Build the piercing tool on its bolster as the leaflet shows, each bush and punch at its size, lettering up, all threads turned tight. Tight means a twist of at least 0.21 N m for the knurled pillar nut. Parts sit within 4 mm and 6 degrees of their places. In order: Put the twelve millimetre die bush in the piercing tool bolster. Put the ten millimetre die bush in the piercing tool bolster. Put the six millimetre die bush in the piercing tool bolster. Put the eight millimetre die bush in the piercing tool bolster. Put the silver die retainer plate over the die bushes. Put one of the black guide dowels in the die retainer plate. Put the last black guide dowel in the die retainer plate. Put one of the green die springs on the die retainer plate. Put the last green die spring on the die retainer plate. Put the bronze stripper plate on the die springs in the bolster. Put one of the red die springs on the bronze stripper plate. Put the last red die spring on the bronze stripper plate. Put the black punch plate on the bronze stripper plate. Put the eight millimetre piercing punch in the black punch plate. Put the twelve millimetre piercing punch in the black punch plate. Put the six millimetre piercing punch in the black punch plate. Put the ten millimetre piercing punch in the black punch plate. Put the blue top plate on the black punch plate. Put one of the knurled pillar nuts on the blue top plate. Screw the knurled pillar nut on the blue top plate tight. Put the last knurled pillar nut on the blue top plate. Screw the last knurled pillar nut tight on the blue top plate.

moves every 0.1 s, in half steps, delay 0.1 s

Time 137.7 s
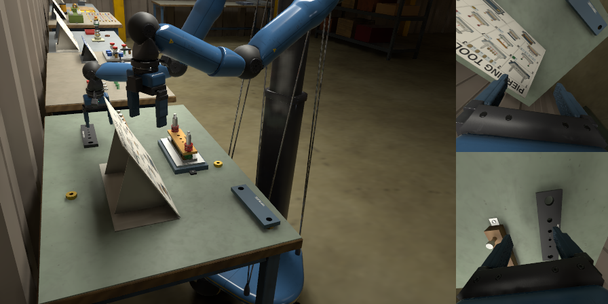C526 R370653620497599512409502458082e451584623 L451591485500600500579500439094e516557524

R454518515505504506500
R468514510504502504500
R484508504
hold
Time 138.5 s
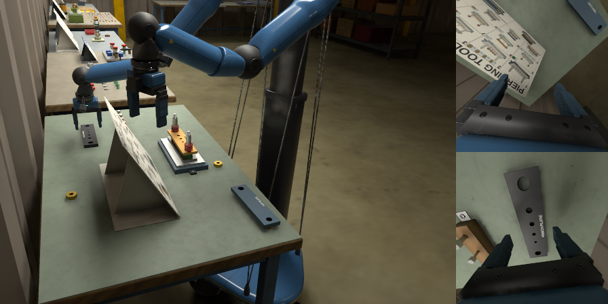C526 R359658624494598516408501462082e439577622 L451591485500600500579500439094e516557524

R496540501
R497530500501500501500
R500522500
R501514499
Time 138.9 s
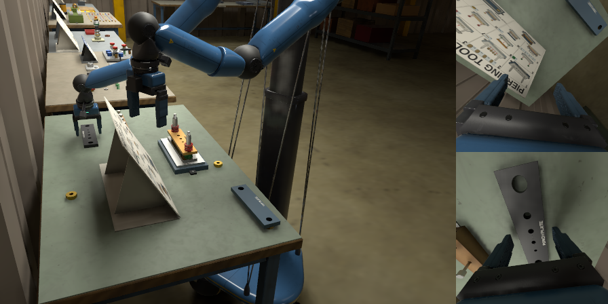C526 R358666624493598516407500463072e433572622 L451591485500600500579500439094e516557524

R501506499
hold
hold
R500498500500500500460
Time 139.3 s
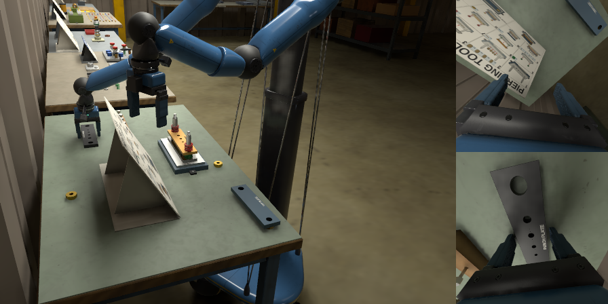C526 R358668624493598516407500463069e431570621 L451591485500600500579500439094e516557524

R500500500500500500460
R500500500500500500460
hold
R501498501500500500460
R501498501500500500460
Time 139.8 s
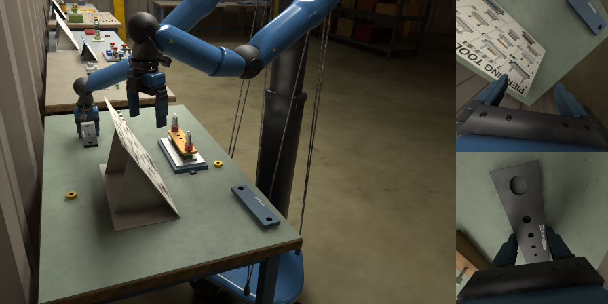C526 R358668624493598516407500463056e431570621 L451591485500600500579500439094e516557524

R501498501500500500490
R501498501500500500490
R500498500500500500490
hold
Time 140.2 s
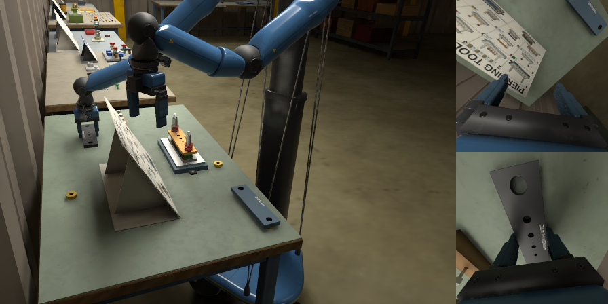C526 R358668624493598516407500463056e432571621 L451591484500600500579500439094e516557524

hold
hold
R501496501499498499500
R503486500499490499500
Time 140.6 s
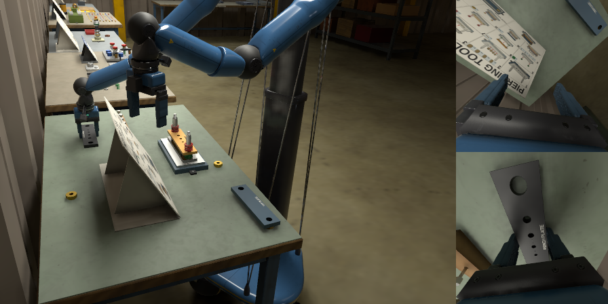C526 R358668624493598516407500463056e431570621 L451591485500600500579500439094e516557524

R504472499500482497500
R507456496499474496500
R516450496499468496500
R527444494500464497500
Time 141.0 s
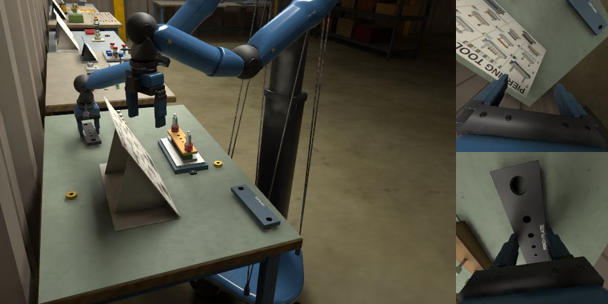C526 R359665624494599514413502451056e437576622 L450591485500600500579500439094e516557524

R531444493500464497500
R531448493499464496500
R534452493499466496500
R536454492499466499500
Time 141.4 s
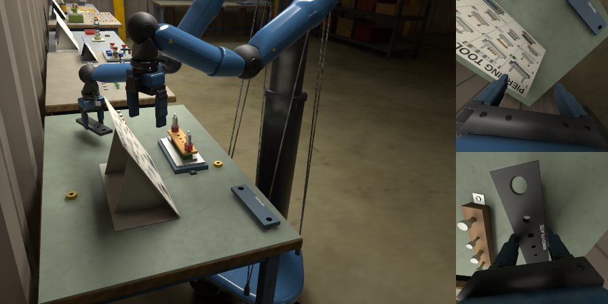C526 R366655622494599512431504428056e448583623 L451591485500600500579500439094e516557524

R539454492499464499500
R541454492500464497500
R544452489500464497500
R546454488499464496500
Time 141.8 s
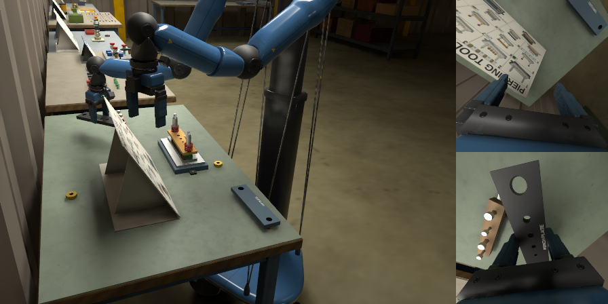C526 R374647621494599509453505412056e458588624 L451591485500600500579500439094e516557524

R546456488499464499500
R547458489499466499500
R549458488499466499500
R549458488499464499500
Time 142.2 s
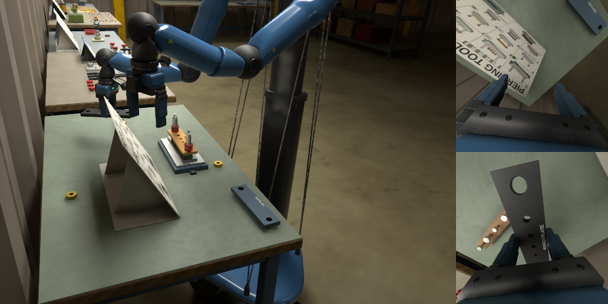C526 R385639618494600506480504402056e467591624 L451591485500600500579500439094e516557524

R550460487499464499500
R552462485499464499500
R553462487499464499500
R554464485497464497500
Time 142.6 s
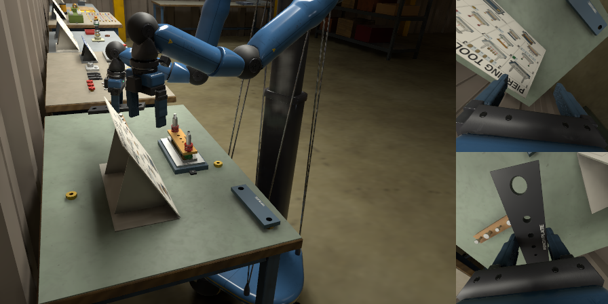C526 R395632615494600503508503400056e475594625 L451591485500600500579500439094e516557524

R552468482499464499500
R545468481497464503500
R539468480495466507500
R536470480497466508500
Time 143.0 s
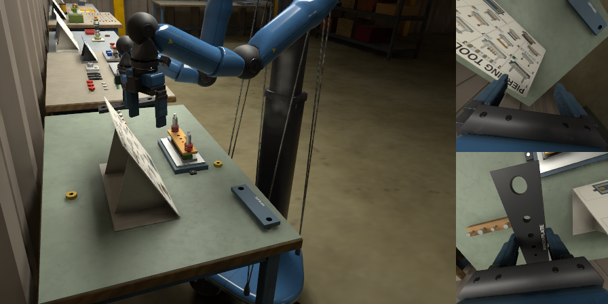C526 R406626612495600499536501407056e483595626 L451591485500600500579500439094e516557524

R538472479497466508500
R539474478497466508500
R541476476498464507500
R545478475497464506500
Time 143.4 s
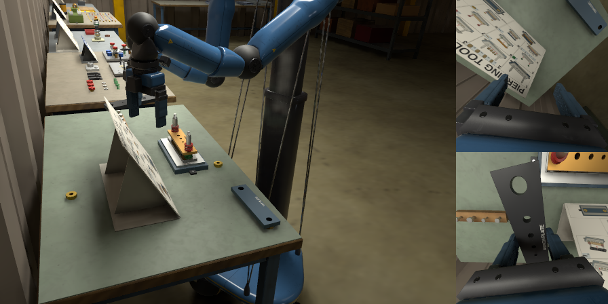C526 R414621607489599495560502420056e492596627 L451591485500600500579500439094e516557524

R548480475496464504500
R549482477498466504500
R552484477498466504500
R555488477499464501500
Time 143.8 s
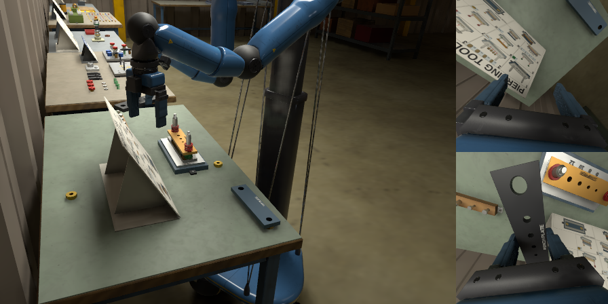C526 R424619601488599490580503440056e500595630 L451591485500600500579500439094e516557524

R558490477497464500500
R559494478499464499500
R560496480500464497500
R560498483500464497500
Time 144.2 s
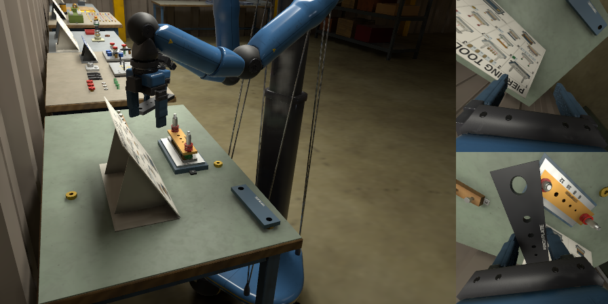C526 R436618596491599486593503465056e508594634 L451591484500600500579500439094e516557524

R560502486499464496500
R560506488500466494500
R557506491502466493500
R550508492500466494500
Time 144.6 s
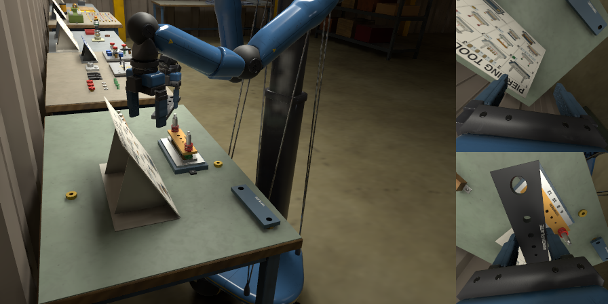C526 R449621592499599485600500492056e514593640 L451591484500600500579500439094e516557524

R540510490499468499500
R533514489497468500500
R527516486496466501500
R523516487494466503500
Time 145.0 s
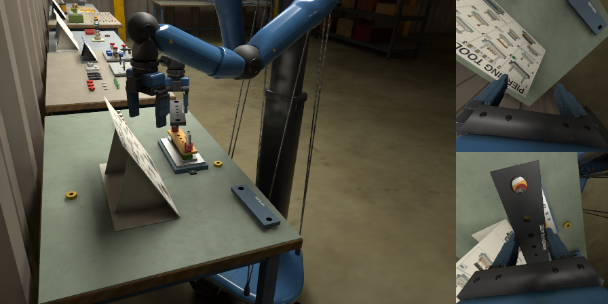C526 R459625590505599486598498518056e516591645 L451591485500600500579500439094e516557524

R517514489496472501500
R509506495499484501500
hold
hold
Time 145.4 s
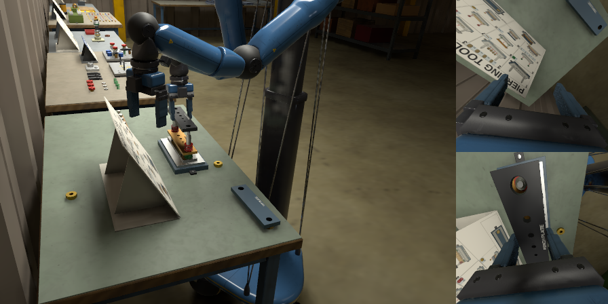C526 R462629587506599485593500538056e517590648 L451591484500600500579500439094e516557524

R501490501497500500500
hold
hold
hold
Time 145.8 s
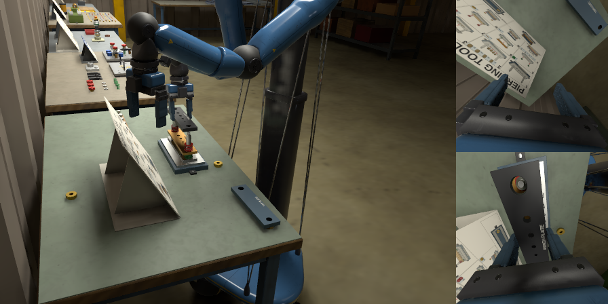C526 R462629588506598484592500538056e518590648 L451591484500600500579500439094e516557524

hold
R503492500
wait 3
R501494501
R501498501
R501500501
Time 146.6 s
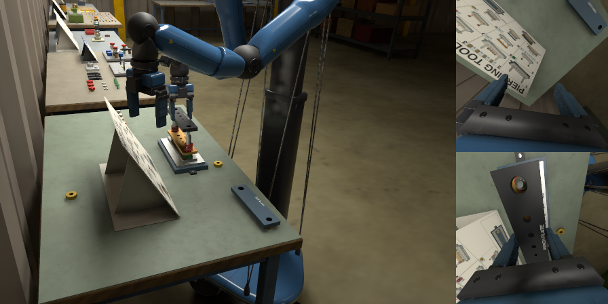C526 R462630588506598484592500538056e518590648 L451591484500600500579500439094e516557524

R501500501
R501500501
R501502501
R501510501
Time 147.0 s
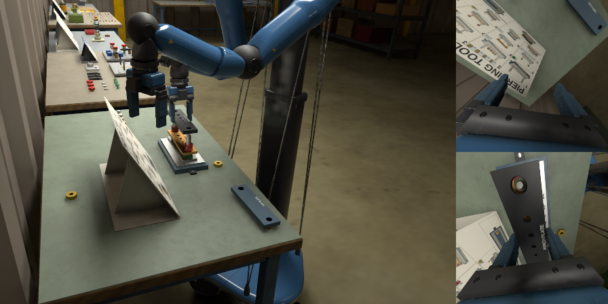C526 R462632588506598484592500538056e518590648 L451591484500600500579500439094e516557524

R501518501
R501520501
R501520501
R501520501
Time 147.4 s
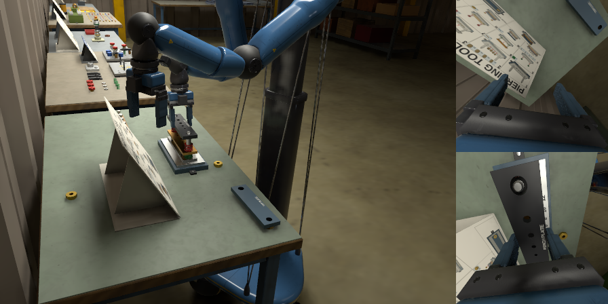C526 R462638588506598484592500538056e519590649 L451591484500600500579500439094e516557524

R501518501
R503512500
R503504500500500500500
R501500501
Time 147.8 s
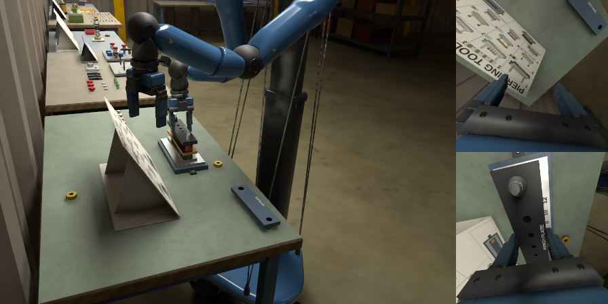C526 R462643588506598484592500538056e519589649 L451591484500600500579500439094e516557524

R501496501
R501494501
hold
hold
R501500499500500500510 L511506506495500507500
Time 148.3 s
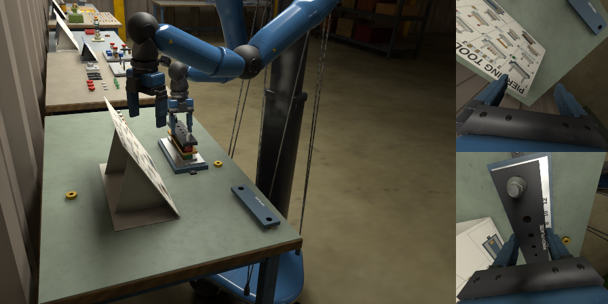C526 R462644588507598484592500538056e519589649 L451591484500600500579500439094e516557524

R501500499500500500508 L522516512491500514500
L541524524489502518500
L559530535489502518500
L575536546491502517500
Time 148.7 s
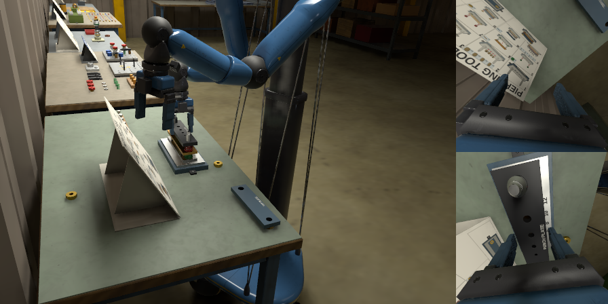C526 R462644588507598484592500538064e519589649 L456594488491599494579504439094e524568528

L581536553492502512500
L583534557495502507500
R500496503 L584534559497502506500
R500484503 L585536560
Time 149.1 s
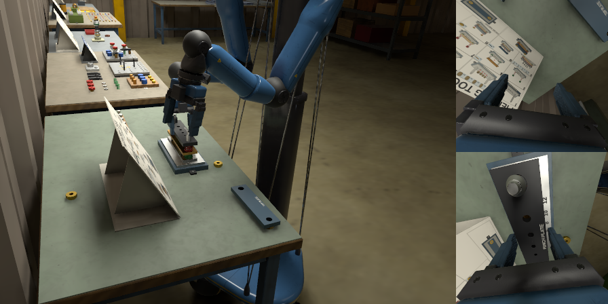C526 R462644588507598484592500538064e519589649 L473602498481597489577508437094e543585540

R497468500 L585536560500504500500
R480460499 L587534562502504496500
R459456503503500500500 L587532562503502494500
R437462517 L585532560505502493500
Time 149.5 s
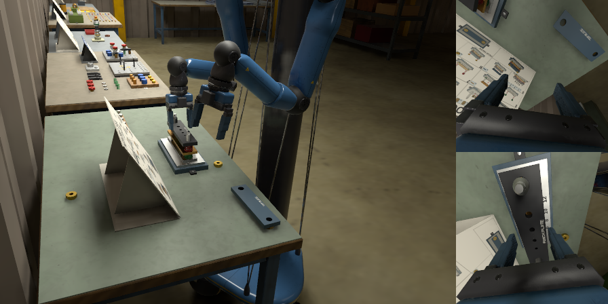C526 R460638588506598484592500538064e518590647 L492609512479597488576508435094e563594553

R419472533506502500500 L585532560506502492500
R412486549507502499500 L585530560505502490500
R411494557506502500474 L583528554505502490500
R415502564507502502500 L573526547505502490500
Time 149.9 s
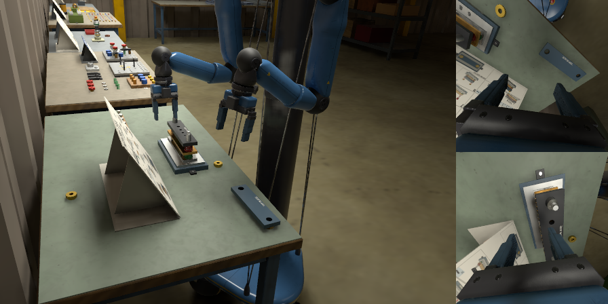C526 R444632594507599487593499537064e510594635 L511616525484598491575506435094e583596564

R419506569 L559522538505500493500
R422508572504500502500 L546516526
R425510575506500503500 L532512517
R429512576507502502500 L515506508
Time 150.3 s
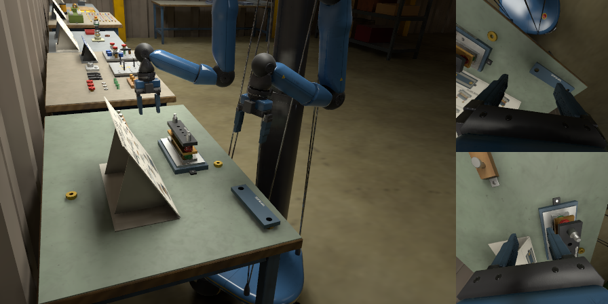C526 R426633609506599489593498536051e498595628 L525621534489599494575505434094e597593571

R430514578 L504502502
R430514581506502503500
R431514582
R434514582506500503500
